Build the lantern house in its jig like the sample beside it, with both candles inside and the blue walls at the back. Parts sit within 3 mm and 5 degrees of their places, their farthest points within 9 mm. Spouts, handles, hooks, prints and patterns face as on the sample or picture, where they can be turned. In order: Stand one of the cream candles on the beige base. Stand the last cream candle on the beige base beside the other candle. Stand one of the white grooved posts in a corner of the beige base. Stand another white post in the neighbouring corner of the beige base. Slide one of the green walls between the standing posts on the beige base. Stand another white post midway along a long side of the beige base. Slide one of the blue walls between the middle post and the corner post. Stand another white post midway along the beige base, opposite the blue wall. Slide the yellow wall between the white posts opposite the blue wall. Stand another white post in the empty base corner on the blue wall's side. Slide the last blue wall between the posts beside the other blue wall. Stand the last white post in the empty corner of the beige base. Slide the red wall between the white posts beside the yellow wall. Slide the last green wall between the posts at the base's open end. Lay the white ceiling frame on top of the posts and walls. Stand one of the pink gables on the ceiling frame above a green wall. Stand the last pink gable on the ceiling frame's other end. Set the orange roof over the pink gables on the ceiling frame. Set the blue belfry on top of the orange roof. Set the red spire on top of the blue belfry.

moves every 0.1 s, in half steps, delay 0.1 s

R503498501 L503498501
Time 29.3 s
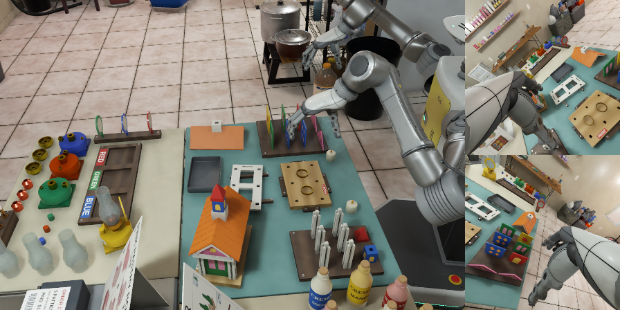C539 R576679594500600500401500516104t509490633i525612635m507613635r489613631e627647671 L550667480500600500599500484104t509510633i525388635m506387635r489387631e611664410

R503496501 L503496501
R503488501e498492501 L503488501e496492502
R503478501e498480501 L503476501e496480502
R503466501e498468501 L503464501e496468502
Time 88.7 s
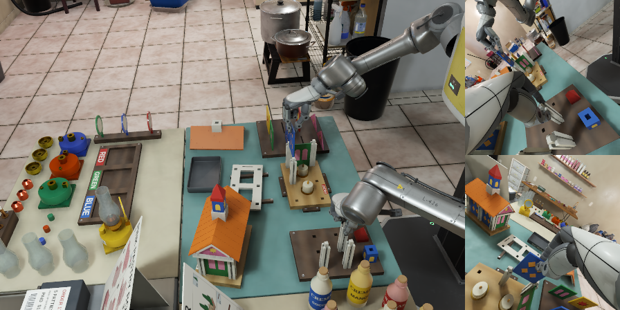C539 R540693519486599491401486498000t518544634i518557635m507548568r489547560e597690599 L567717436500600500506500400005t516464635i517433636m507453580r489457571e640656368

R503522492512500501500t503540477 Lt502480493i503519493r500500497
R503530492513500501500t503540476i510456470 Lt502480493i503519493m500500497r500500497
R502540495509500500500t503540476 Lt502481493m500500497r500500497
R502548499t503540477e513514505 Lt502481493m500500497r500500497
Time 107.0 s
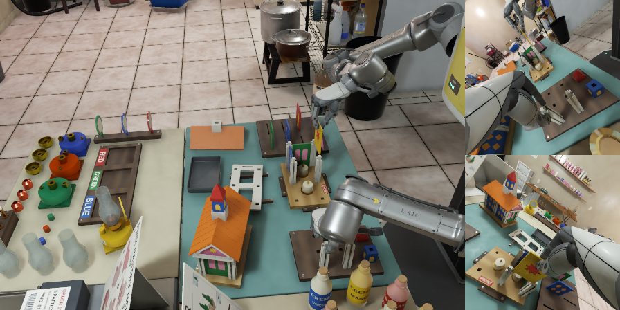C539 R561692520485599494401484494000t518546633i518559635m507549568r489547560e597685606 L551716421500600500505500400009t515468634i517433636m507453580r489457571e632657372

R503504503t503537479 Lt501497500
R502504495502500499500t503537479 Lt500499500i500502499
R500510491507500501500t503537479 Lt500493498i501506497m500500498r500500499
R502520490512500501500t503537479 Lt501488497i502511496m500500496r500500497
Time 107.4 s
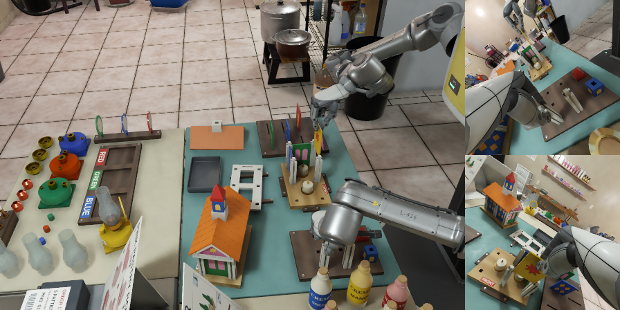C539 R562694520485599491401484494000t518546633i518559635m507549568r489547560e597686606 L551717421500600500505500400007t516468634i517436636m507453580r489457571e632658372

R503528492513500501500t503537479 Lt501486496i502513496r500500497
R503538497511500500500t503537479 L502498504t501486496i502513496m500500497r500500497
R502546499504502500500t503537479e508512503 Lt501486496i502513495m500500497r500500497
R503554501t503537479 Lt501486496m500500497r500500497
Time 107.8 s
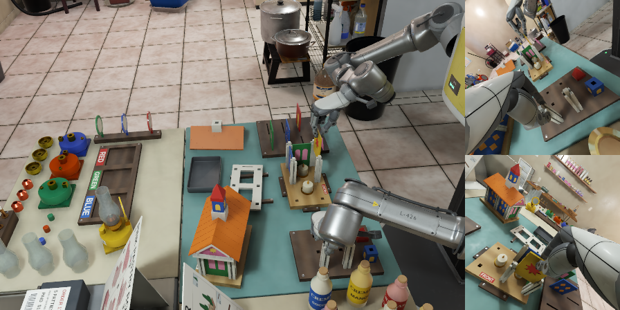C539 R562703519485599500401485493000t518546633i518559635m507549568r489547560e597688604 L551717421500600500505500400005t516466634i517437635m507453576r489457567e632658372

R503558501t503537479 Lt501486496m500500497r500500497
R501558502t503537479 Lt501486496i502513496m500500497r500499497
R501554502t503537479 Lt501486496m500500497r500499497
R503542503t503537479 Lt501486496m500500497
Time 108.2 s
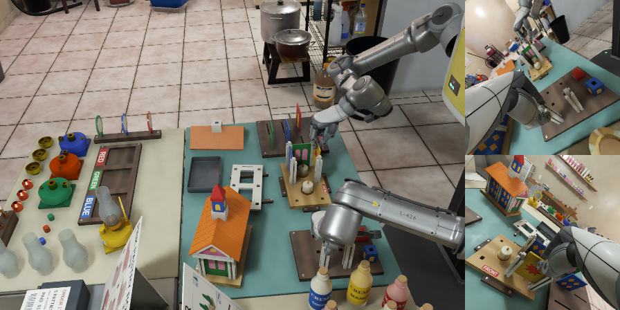C539 R561715519485599500401485494000t518546633i518559635m507549568r489547560e602693606 L551717421500600500505500400005t516466634i517437635m507453572r489456563e632658372

R503526503499502503500t503537479e509506505 Lt501486496m500500497r500499498
R501512502t503537479 Lt501486496m500499497
R501502502500500500500t503537479 Lt501486496r500499499
Rt503537479 Lt501486496r500498499
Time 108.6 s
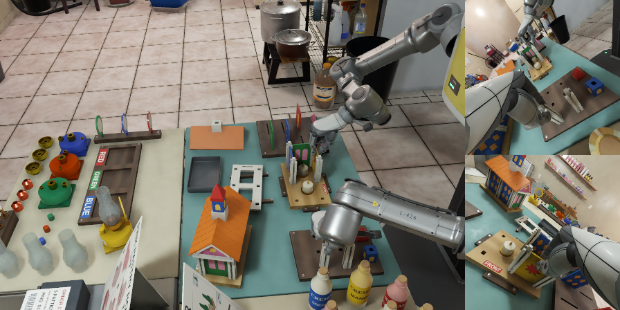C539 R562718519484599500401484494000t518546633i518559635m507549568r489547560e603693606 L551717421500600500505500400006t516466634i517437635m507452568r489455561e632658372

Rt503537479 Lt501486496
Rt502534482i509460474 Lt501485496
Rt501516493i504480491 L501490502t502481494i503518493
R503498501t500500499i500501500 L501478502t502481494
Rt500500499 L500472511t502481494
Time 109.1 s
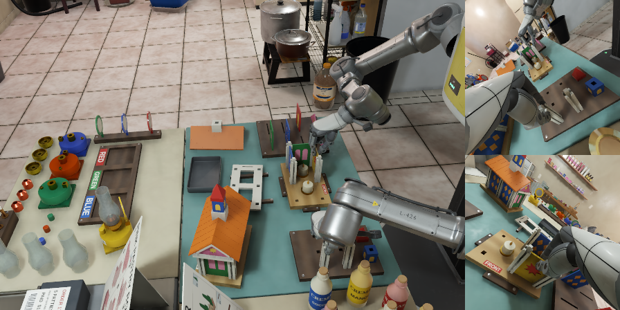C539 R562718519484599500401484494000t518545634i518559635m507549568r489547560e603693606 L551716421500600500505500400005t516466634i517437635m507451568r489453560e632657372

Rt500500499i500501500 L499472522t502481494
Rt500501500 L495476548t502481494
R501494502t500499500i500501499 L490480577502498499500t502481494
R501486502t499494500i499505499m500500502r500499502 L485484600t502481494
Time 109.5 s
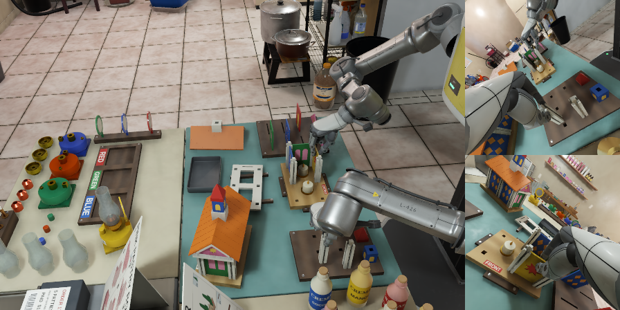C539 R562718519484599500401484494000t517543634i517561635m507549568r489547560e603693606 L550711430501600500505500400005t516466634i517437635m507451568r489453560e629657374

R501474502t498489501i499509500r500498505 L484486612t502481494
R500460504m500499507r500497507 L485490616t502481494e445516544
R500448509t499496501i499503501m500499504r500498507 L485490616503500501500t502481494e446512546
R492448526i500499500m500499507r500499505 L485492616t502481494
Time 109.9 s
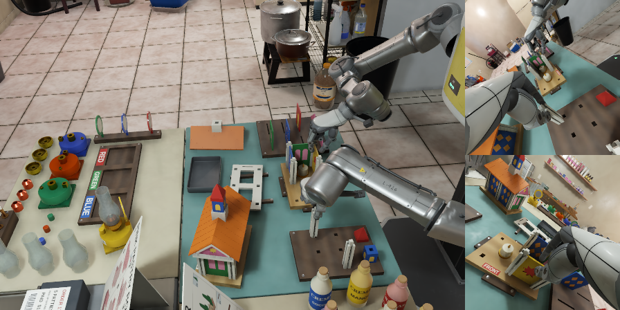C539 R561712519484599500401484494009t516533634i517570635m507548573r489544566e601691606 L547709451501600501506500400005t516466634i517437635m507451568r489453560e618660383

R481458547499500498500t501502500i499500500m500500507r500500504 L483492616503498501500t502481494
R470476572t500503500i500497500e513468569 L484494614t502481494
R461490591499500498500t500503499i500499500e527464586 L485498609t502481494
R457502602t501508498i501493498m500500499r500500499e541466593 L488504588503500501500t502481494
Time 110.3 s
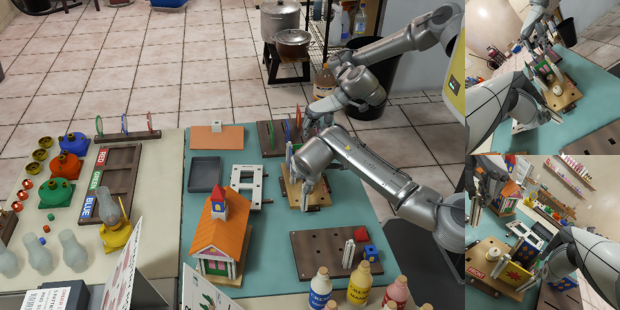C539 R555705533486599499401486494005t516536634i516568635m507547580r489544571e603684618 L542708478501600502507502400005t516466634i517437635m507451568r489453560e607663395

R455510603499500498500t500501500i500498500m499500500r500499500e548468590 L494510561t502481494
R458516599t500502500i500497500r500499500e548468579 L498516531t502481494
R460520594501502497500t500507498i501492498m500500498r500500498e547470571 L502520510t502481494
R465522581t500497500i500500501m500500501r500501500e542478556 L502516499t502481494
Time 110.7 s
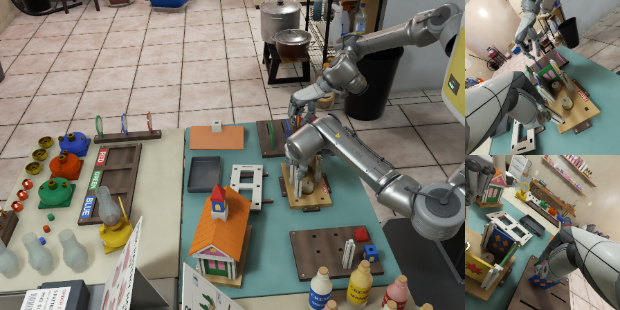C539 R546708554488599499401488495000t517541633i517563634m507547579r489543571e613677636 L541712486501600503507502400005t516466634i517437635m507451568r489453560e604666401

R473522562m500500501e532484538 Lt502481494
R485522540i499505501 Lt502481494
R495520518 Lt501481494
R501512502 Lt501481494
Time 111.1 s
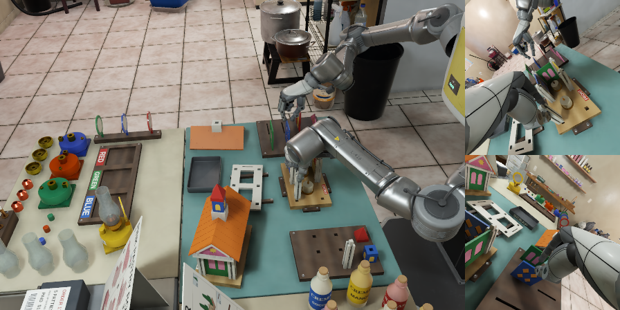C539 R542713563488599499401488495004t516536634i517565635m507547580r489544571e619676642 L541712486501600503507503400005t516466634i517437635m507451568r489453560e604666401

R501504497 Lt501481494
Lt501481494
Lt501481494
Lt501481494
Lt501481494
Lt501481494
R503498497 L503498497t501481494
Lt501481494
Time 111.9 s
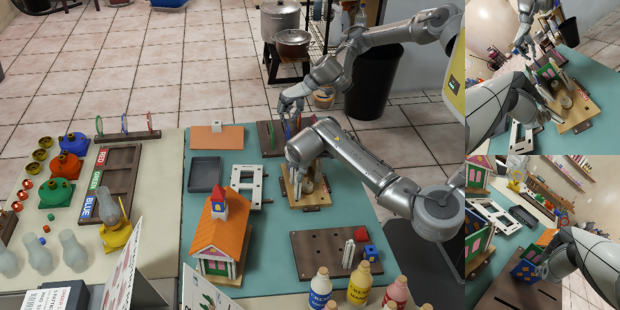C539 R542714563488599500401488495004t516536634i517565635m507547580r489544571e619676641 L541712486501600503507503400005t516466634i517437635m507451568r489453560e604666401

Lt501481494
Lt501481494
Lt501481494
Lt501481494
Lt501481494
Lt501481494
Lt501481494
Lt501481494
Lt501481494
Lt501481494
Lt501481494
R502506499 L501500502497498499500t501481494
R502514499t500501500i500499500 L501502502t501481494
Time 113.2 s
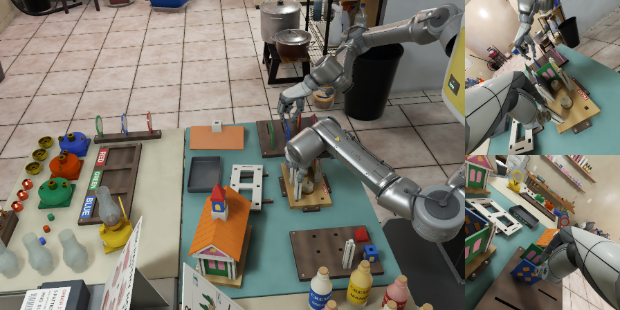C539 R542715563488599500401488495004t516536634i517565635m507547580r489544571e619677641 L541713486501600502507502400005t516466634i517437635m507451568r489453560e604666401

R502526499t500504501i500497501 L501506502t501481494
R502530499 L503508501t501481494
R502526499t501504500i501495500 L502510499t501481494
R502516499t501506500i501493500 L502512499t501481494
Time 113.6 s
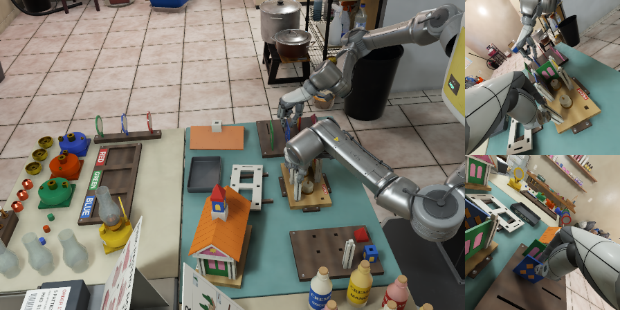C539 R542720563488599500401488495000t517540635i517562636m507547580r489544571e620680640 L541714486502600502507501400005t516466634i517437635m507451568r489453560e604667401

Ri501494500 L504516498t501481494
Rt501505500i501495499 L504518498t501481494
Rt501511495i502485494m500500499r500500499 L502520499t501481494
Rt503528486i505470485m500500496r500500497 L502520499t501481494
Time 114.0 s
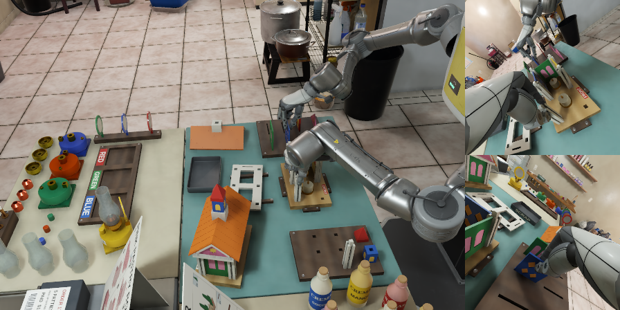C539 R542721563488599499401488495000t517542635i518558636m507547580r489544571e621680640 L541717486501600502507502400005t516466634i517437635m507451568r489453560e604668402

Rt506542475i510458473 Lt501481494
R502498499t506543474i509458472m500500497r500500497 Lt501481494
Rt506542475i509458472m500500497r500500497 Lt501481494
Rt506541475m500500497r500500497 Lt501481494
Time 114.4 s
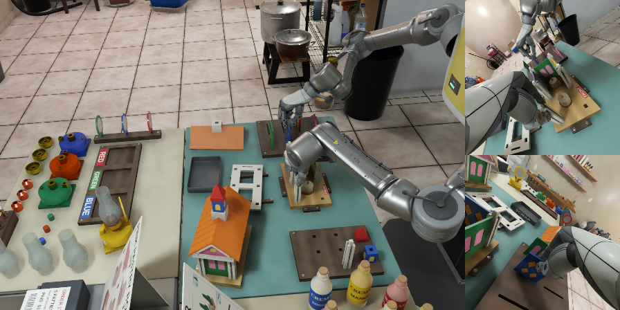C539 R542721563488599499401488495000t518544634i518557636m507547575r489544566e621680640 L541717486501600502507502400005t516466634i517437635m507451568r489453560e604669402

R500496500t506541475m500500497r500500497 Lt501488496i502512496
R502486499t506541475m500500497r500501497 L504506498t500497499i500503499
R502470499t506540476i510457471m500500497r500501497 L504504498t500501500i500499500
R501450497t506540476m500500497r500501497 L504502498
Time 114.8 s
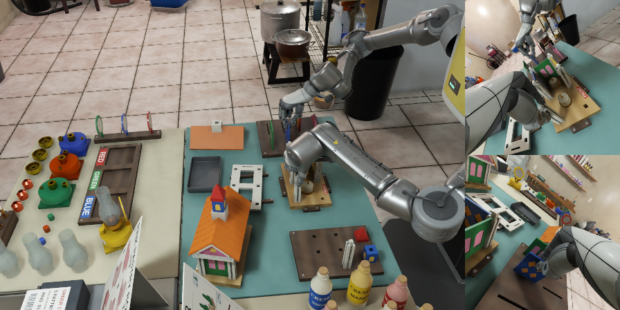C539 R542719563488599500401488495000t518544633i518557636m507548571r489545563e620679640 L541717486501600502507501400007t516467634i517436635m507451568r489453560e604669402

R501432493t506540476m500500497r500501498e475464502 Li500499500
R504416483499500498500t506541476m500501497e464456498 Lt500501500
R502404471t506541476r500501499 Lt499503500i499497500
R501406454498500501500t506541476 L502496499t499508500i499490500m500502503r500502504
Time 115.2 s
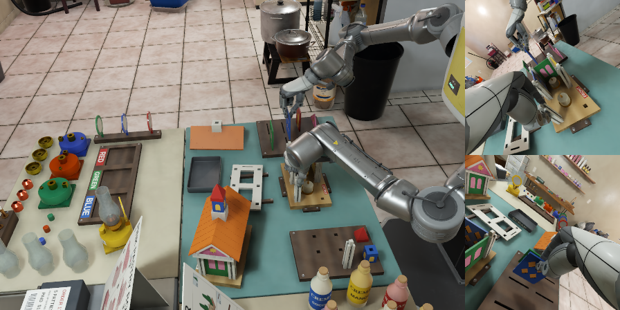C539 R542700559488599499401488495000t518544634i518557636m507549568r489546561e613671640 L541717486502600501507501400011t515470634i517433635m507452568r489453560e604669402

R501416436t505541476 L502492499t499508500i500489500m500503505r500503507
R500432421t505541476 L502482499t499504500i500493500m500501508r500503507
R502448410t505541476 L502470499r500501506
R502462401500500500500t505541476e431494412 L502456499t500499500m500499506r500501504
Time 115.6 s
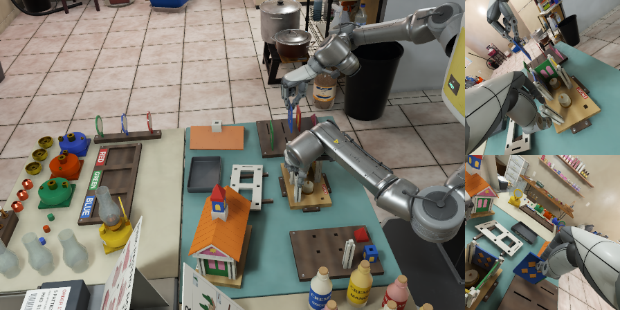C539 R541687542487599498401487495000t518544634i518557636m507549568r489546560e600668627 L541713486501600502507501400020t514475634i516424635m507453576r489456569e604667401

R503474396t505541476e438496407 L506450493m500500502r500500503
R503484396498500501500t505541476e447500403 L513458479m499500502
R502490394t505540476e455504402 L520472456t501498500i500502500m499500502r500500501
R502494394498502501500t505540476e460502399 L530484430t500497500i500503500
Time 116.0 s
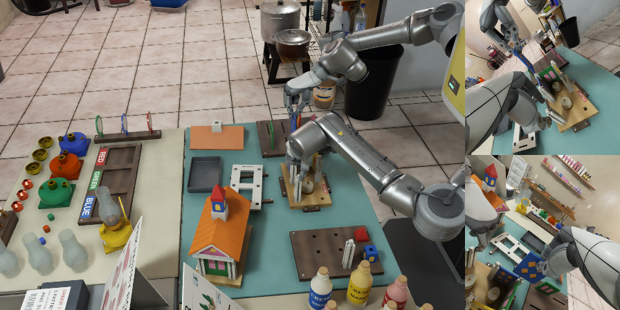C539 R541684522487599497401487496000t518544634i518557636m507549568r489546560e588668607 L543706482501600501507501400019t515474634i517425636m507454579r489456571e605663397

R503496396t505541476e466498403 L539490409t500501500i500501500
R503498403499500503500t505541476e474498411 L544494400498502501500t500501500i500501500
R503502418t505540476e483500427 L546496397t500493499i500508498m500499499r500500499
R502508445t505540476 L545496399t500498500i499501500m500499500r499500500
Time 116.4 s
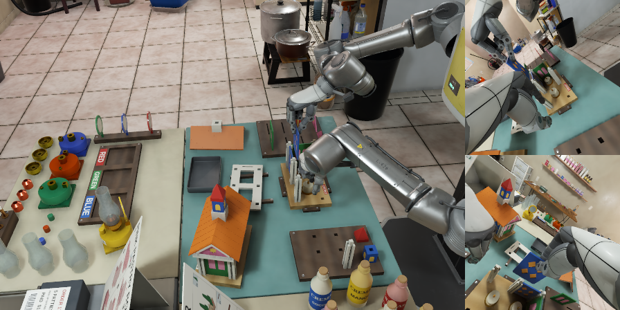C539 R541684500487599498401487496000t518544634i518557636m507549568r489546560e582667588 L553705458500600501507501400013t515470634i517430635m506453579r489457571e618659382

R502512469498500501500t505540476 L545494399t500496499i500504499r500500499
R502518490t505540476 L544494400t500502501i500497501r500500501
R503518501t505540476 L544496400497502499500m500500501
R502510504498500501500t505540476 L544496402e563462459
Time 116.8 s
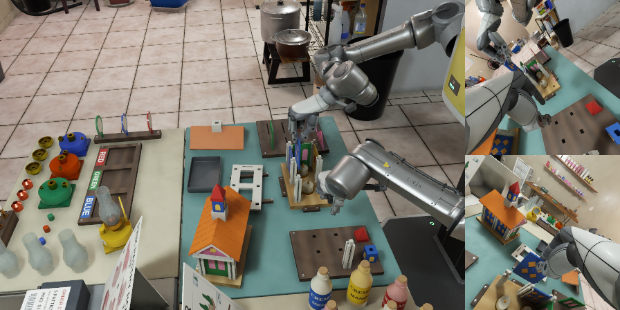C539 R541688497486599497401486496000t518544634i518557636m507549568r489546560e582669584 L561704437500600500506500400015t515471634i517427636m507453580r489457572e634654370

Rt505540476 L542498407
Rt505540476 L534504424
Rt505540476 L524514446500502500500
Rt505540476 L512518473
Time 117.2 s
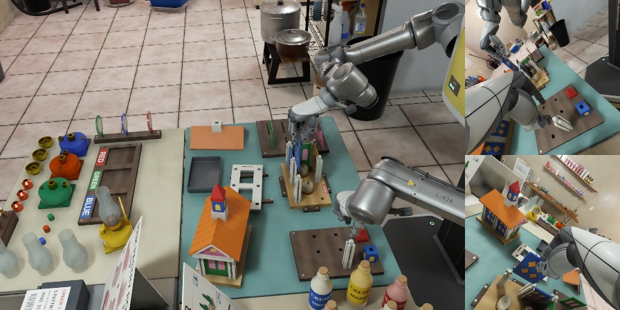C539 R541688497486599497401486496000t518544634i518557636m507549568r489546560e582670584 L567705423500600501505501400016t515472635i517427636m507453580r489457572e645648364

Rt505540476 L505518491
Rt505540476 L503510501
Rt505540476
Rt505540476 L502498504
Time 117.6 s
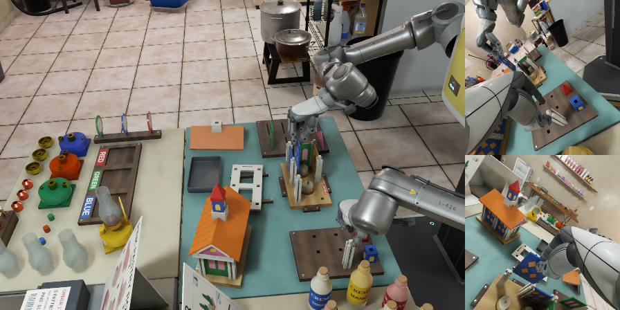C539 R541688497486599497401486497000t518544634i518557636m507549568r489546560e582670584 L568708422500600500505500400016t515472635i517427636m507453580r489457572e646649364

Rt505540476
Rt505540476
Rt505540476
R502498504t505540476 L502498504
R502498505t505540476
Rt505540476 L502496504
Rt505540476 L502496504
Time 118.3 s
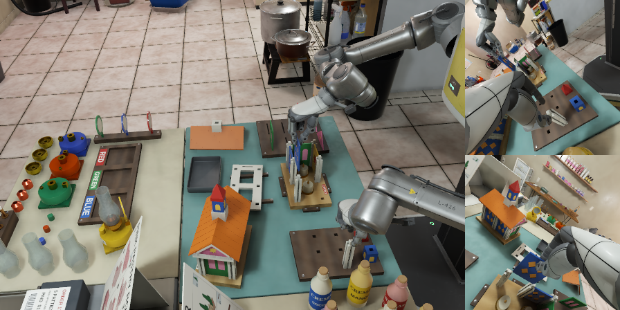C539 R541688498486599497401486496000t518544634i518557636m507549568r489546560e582670585 L567708422500600500505500400016t515472635i517427636m507453580r489457572e646649364

Rt505540476
Rt505540476
R503500501t505540476 L501504502
R503502503499500503500t505540476 L501514502t500498500i499501500
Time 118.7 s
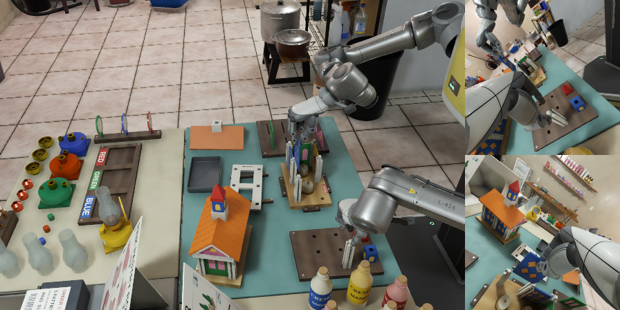C539 R541688497486599496401486497000t518544634i518557636m507549568r489546560e582670585 L567709422500600500505500400015t515472635i517427636m507453580r489457572e645649364

R502512504t505540476 L503526503t501495500i500505500
R502520504t505540476 L503534503t501494500i500506500
R502520505496500500500t505540476 L501532502t501494500i500507500
R502514510491500500500t505540476 L501524502t501495500i501506500
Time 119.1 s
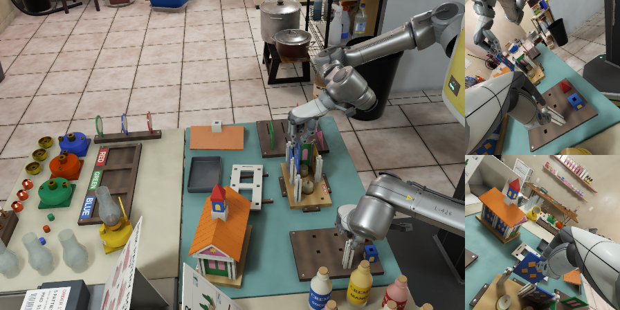C539 R541692498485599495401485497000t518544634i518557636m507549568r489546560e583672586 L567715422500600501505500400007t516466635i517433636m507453580r489457572e645653365

R502508510491500500500t505540476 L503514503t500500499i500504500
R502504504t505540476 L503506503t500494498i501507498m500500499r500500499
R501504497501500502500t505540476 Lt501486496i502514495m500500497r500500497
R501510493505500502500t505540476 Lt502478493i503519492m500500496
